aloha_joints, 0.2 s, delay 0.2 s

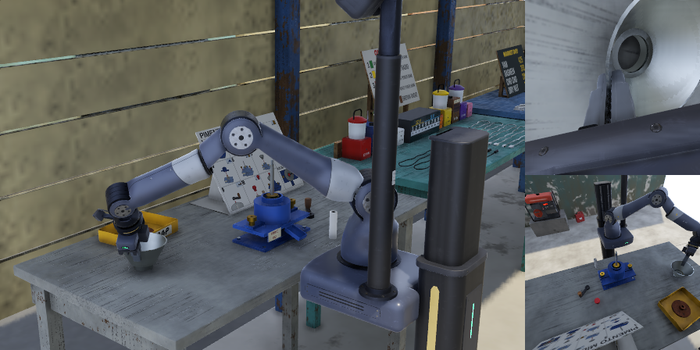R joints -44 68 46 -30 74 19, 571 341 65, 28 -40 -87, 50 -71 49, 3. Torso joints 519. Base. Camera -799 1441 817, 62 -73 -29, -77 -64 -1
[-0.764, 1.179, 0.804, -0.527, 1.288, 0.338, 0.02, 0.519, 0.000, 0.000, 0.000]

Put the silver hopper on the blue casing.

[-0.725, 0.982, 1.012, -0.538, 1.262, 0.313, 0.00, 0.520, 0.000, 0.000, 0.000]
